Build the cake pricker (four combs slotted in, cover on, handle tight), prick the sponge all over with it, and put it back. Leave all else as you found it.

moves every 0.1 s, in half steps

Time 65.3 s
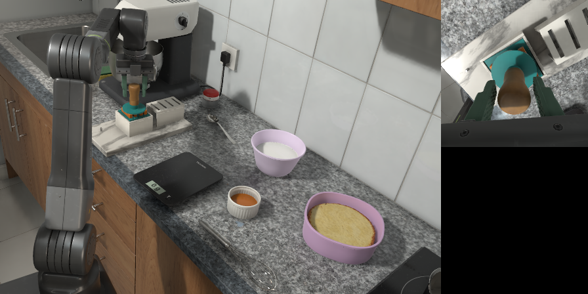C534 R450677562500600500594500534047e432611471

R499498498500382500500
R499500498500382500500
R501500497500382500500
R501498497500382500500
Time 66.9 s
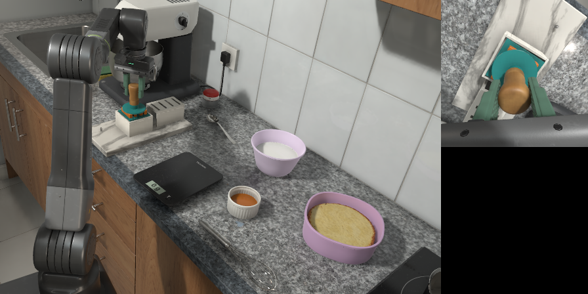C534 R450677562500600499403500525035e432611472

R501498497502526499500
R501498497502574499500
R501498497500608500500
R499498498500616500500
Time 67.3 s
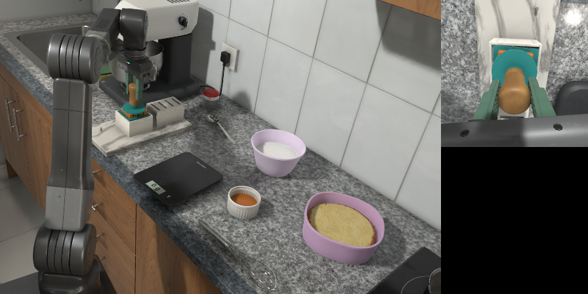C534 R450677562500600500426500567034e432610471

R499498498500618500500
R499498498500618500500
R499498498500618500500
R501498497500618500500
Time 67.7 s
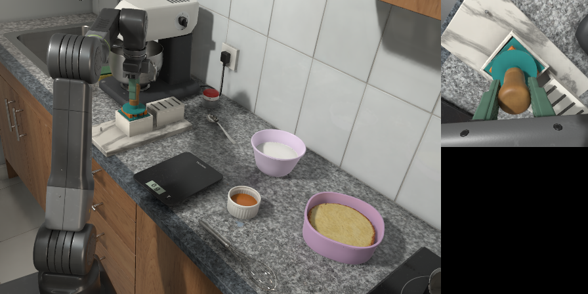C534 R450677562500600500506500600034e432610471

R501498497500618500500
R501498497500618500500
R499498498500618500500
R499498498500618500500
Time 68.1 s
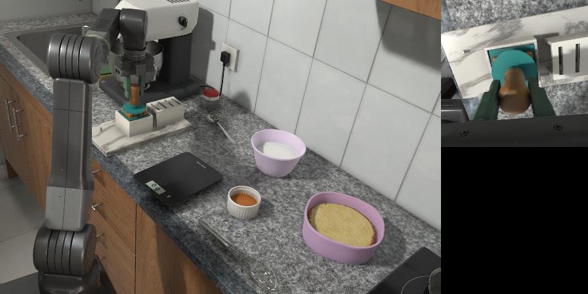C534 R450677562500600500587500548034e432610471

R499498498500618500500
R499498498500618500500
R499498498500618500500
R501498497500618500500
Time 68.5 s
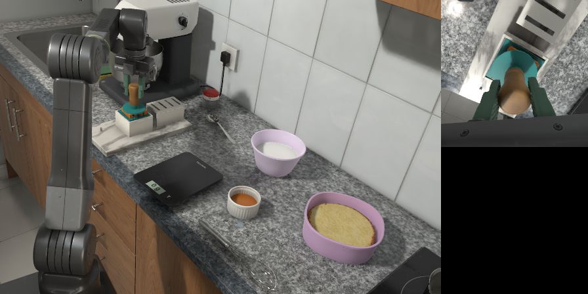C534 R450677562500600500592500462034e432611472

R501498497500618500500
R499498498500618500500
R499498498500618500500
R499500496502618499500
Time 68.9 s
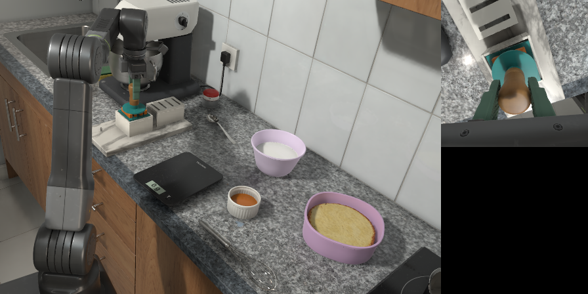C534 R450677562500600499528499404034e432611472

R499500496502618499500
R499498498500618500500
R499500498500618500500
R499500498500618500500
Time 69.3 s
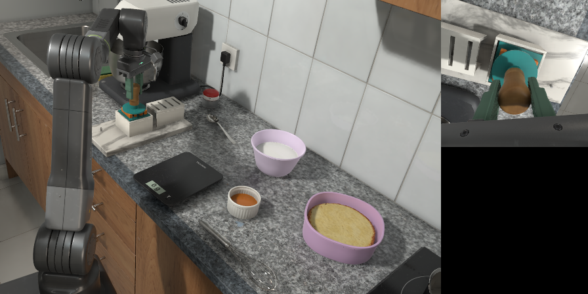C534 R450677562500600500443500418034e432611472

R499500498500618500500
R499500498500618500500
R499500498502590499500
R499498498500542500500
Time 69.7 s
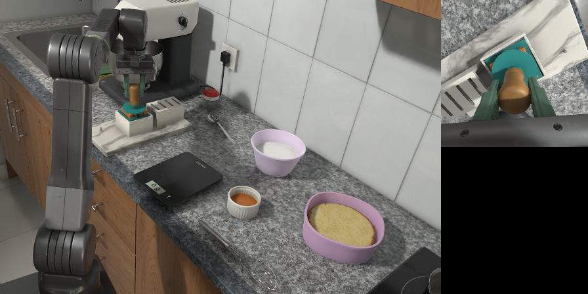C534 R450677562500600500403500477034e432611471

R501498497500512500500
hold
hold
R499498498500498500513
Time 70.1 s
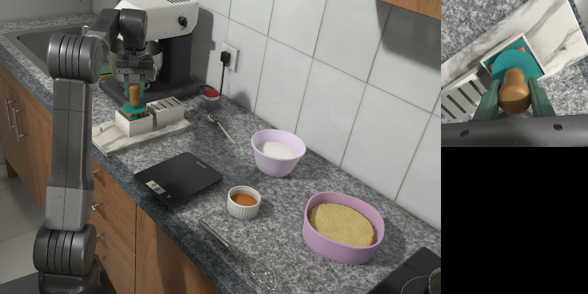C534 R450677562500600500402500479034e432611471

hold
R499498498500500500500
hold
hold
R501500497
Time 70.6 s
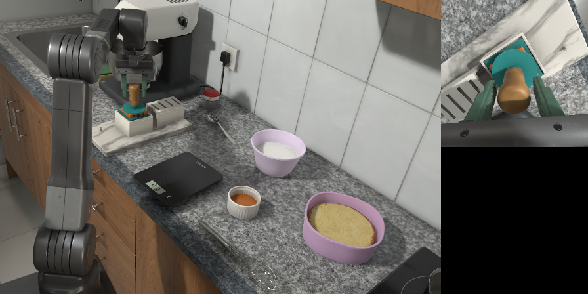C534 R450677562500600500402500479047e432611472

R501500497500474500500
R501498497500428500500
R499498498500396500500
R499498498500386500500
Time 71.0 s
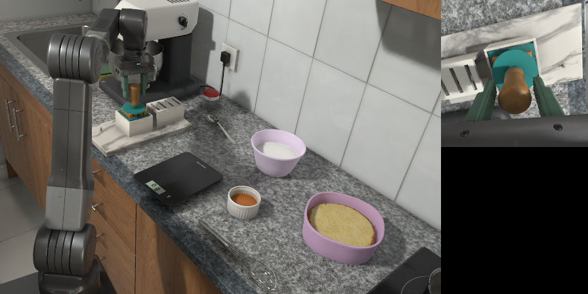C534 R450677562500600500422500437047e432611472

R501498497500386500500
R501498497501386502500
R499500498501386502500
R499500498500386500500
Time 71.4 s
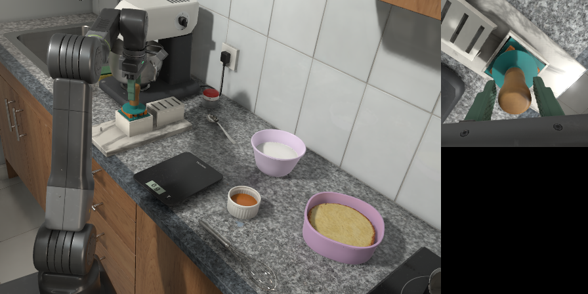C534 R450677562500600500497500400047e432611471

R499498496500386500500
R501498497500386500500
R501498497500384500500
R499500498500384500500
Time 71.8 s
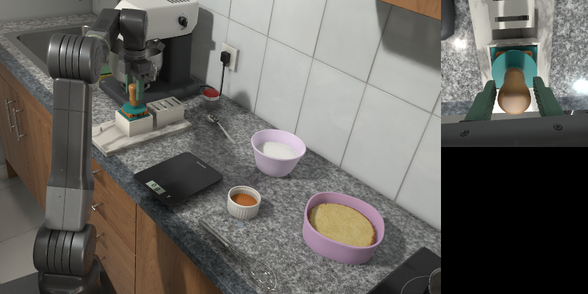C534 R450677562500600500575500434047e432611471

R499498498500386500500
R501498497500386500500
R501498497500386500500
R499500498500386500500
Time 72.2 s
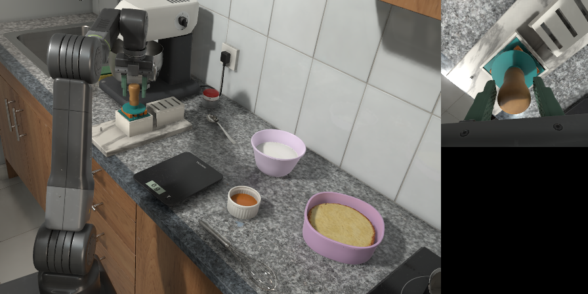C534 R450677562500600500599500515047e432611471

R499500498500386500500
R501498497500386500500
R501498497500386500500
R499498498500384500500
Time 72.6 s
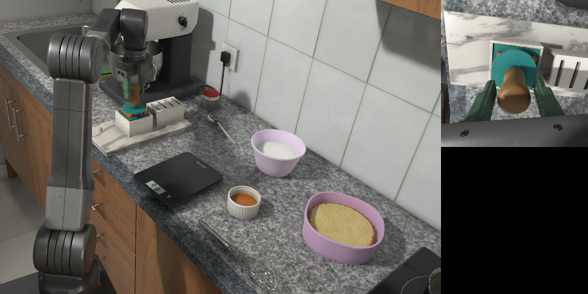C534 R450677562500600500553500585047e432611472

R499498498500384500500
R499498498500386500500
R501500497500386500500
R501500497500386500500
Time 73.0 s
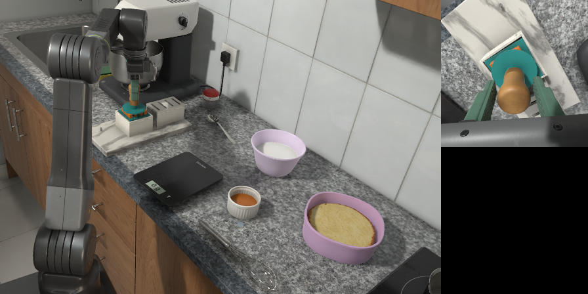C534 R450677562500600499479501598047e432611472

R501498496500412500460
R499498496500458500460
R499498498501490502460
R499498498501500502461
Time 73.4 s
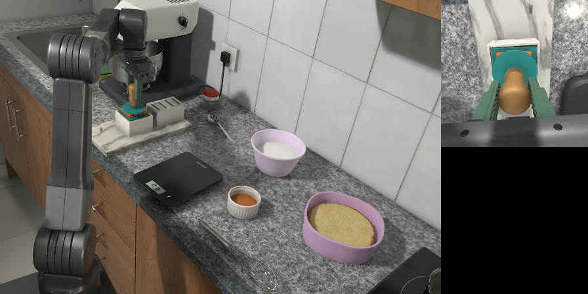C534 R450677562500600499434501575035e432611472

R501498497502500499500
hold
R499498498500526500500
R499500498500572500500
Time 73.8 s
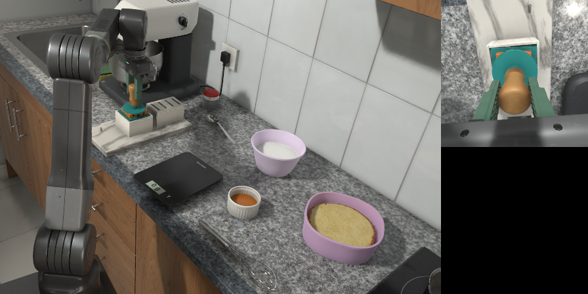C534 R450677562500600500440501580034e432611471

R500498500500604500500
R499498498502614499500
R501498497502614499500
R501498497502614499500
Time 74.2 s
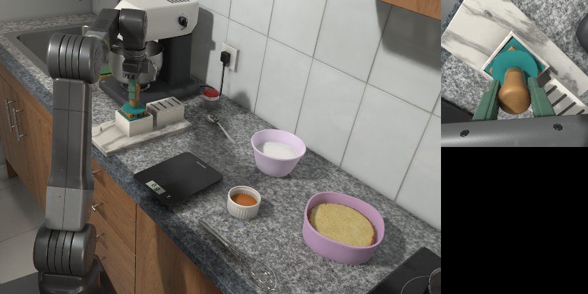C534 R450677562500600500517500598034e432610471

R502500499500616500500
R499500498500616500500
R499500498502614499500
R501498497502614499500
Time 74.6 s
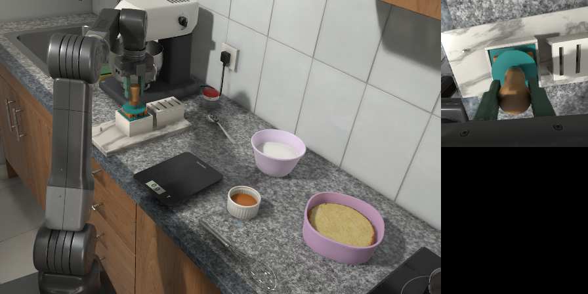C534 R450677562500600500587500550034e432611471

R501500497500614500500
R501500497500614500500
R501500497500616500500
R501500497499616498500
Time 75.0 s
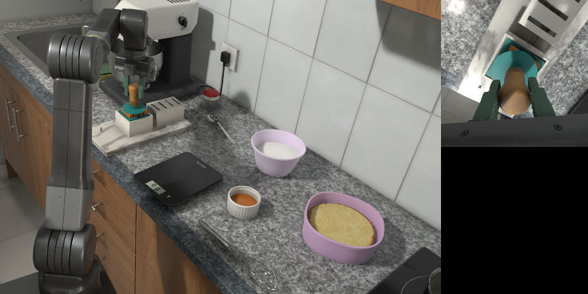C534 R450677562500600500594500466034e432611471

R499500498499614498500
R499500498499614498500
R499500498499614498500
R501500496500614500500
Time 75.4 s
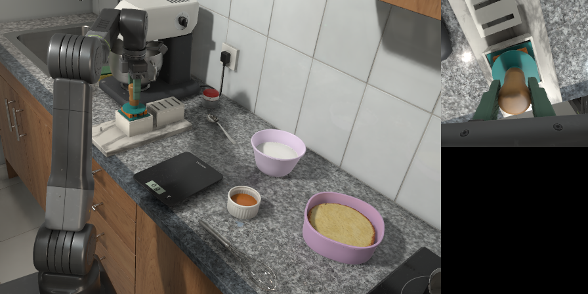C534 R450677562500600500535500406034e432611472

R501500496500616500500
R499500498500616500500
R499500498500614500500
R499500498500614500500
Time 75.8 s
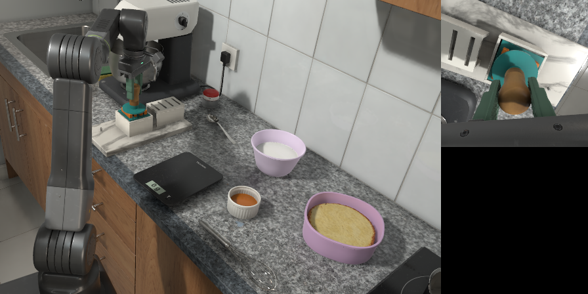C534 R450677562500600500451500413035e432610471

R499500498500616500500
R501500497500618500500
R501500497500592500500
R501500497500546500500
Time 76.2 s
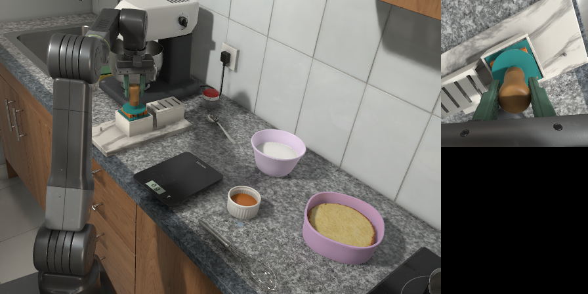C534 R450677562500600500404500473035e432611472

hold
hold
R499500498500502500522
hold
hold
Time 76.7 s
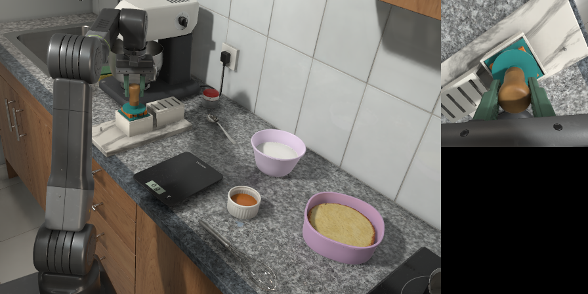C534 R450677562500600500402500478034e432611472

hold
hold
hold
R501498497500496500500
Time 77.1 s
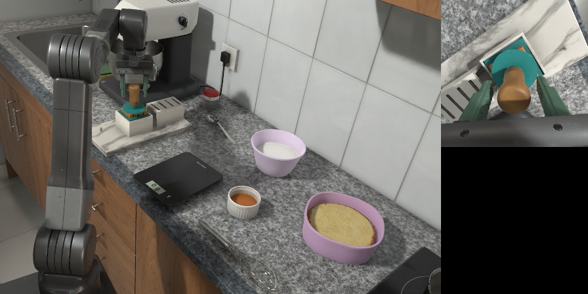C534 R450677562500600500402500479056e432611472

R501500497500466500500
R501502497500432500500
R501502496497412499500
R501502496497402497500
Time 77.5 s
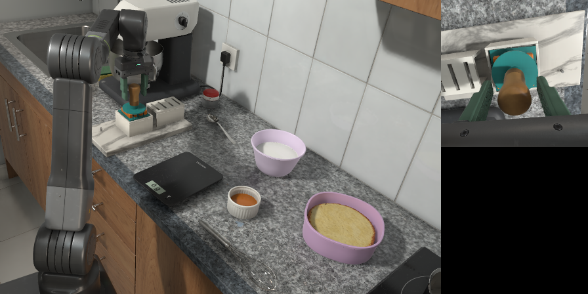C534 R450678562501600499420500439056e432611472

R501502497496398493500
R504502499495398491500
R504502499496398489500
R506502498498398486500
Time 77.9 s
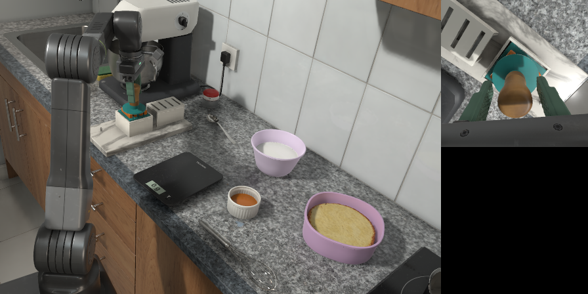C534 R450679562509600499486500401056e430611472

R504500501501398483500
R503502503505398482500
R504500505511398482500
R502500506515398483500
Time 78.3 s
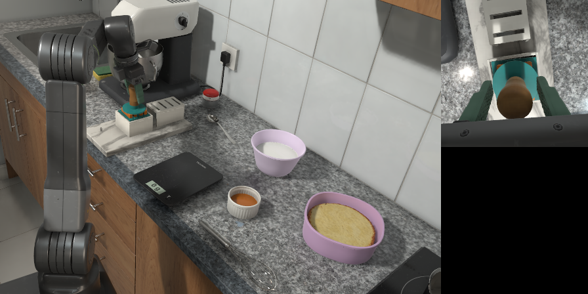C534 R451679564518597517567501426056e429608465

R498500507520398483500
R496500508523402486500
R497498505518426492500
R499498503513454496460
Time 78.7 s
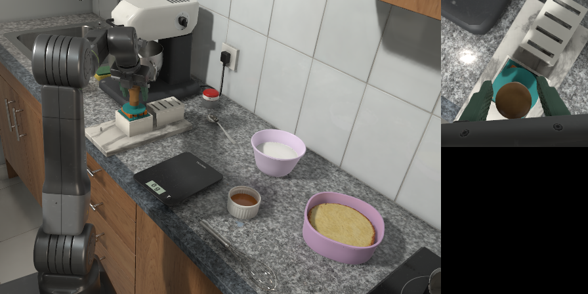C534 R451679565508592539598500480056e431605454

R498500501508478498460
R499498498502494499460
hold
R501500497500500500460
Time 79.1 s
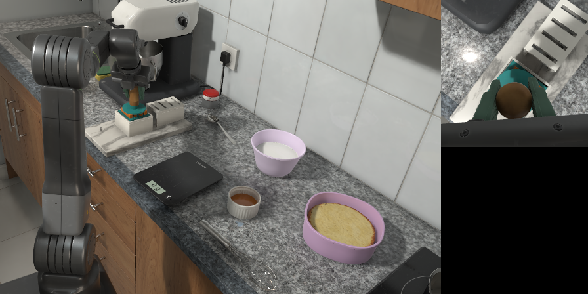C534 R450679565506591542599500486034e431604452

R501500497500500500490
R501500497500500500490
R501500497500500500490
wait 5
R501484497
R501464497
R501434497
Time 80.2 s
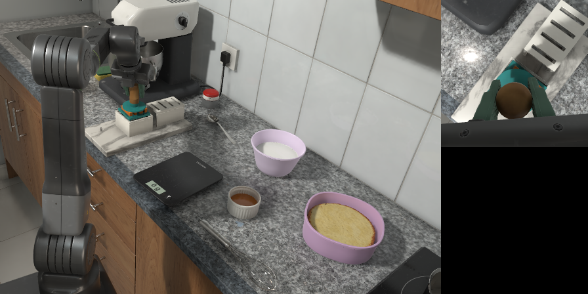C534 R450676565506591542599500486034e431604451

R501416497
R508412493
R519422486500502500500
R539444471500510500500
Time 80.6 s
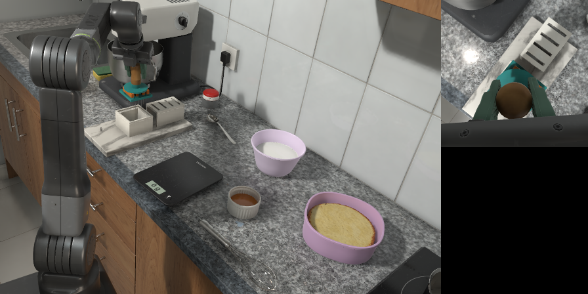C534 R452658564506591541599500485034e431604449

R558468459500518500500
R576484447502522499500
R586494439502522499500
R591498436500522500500
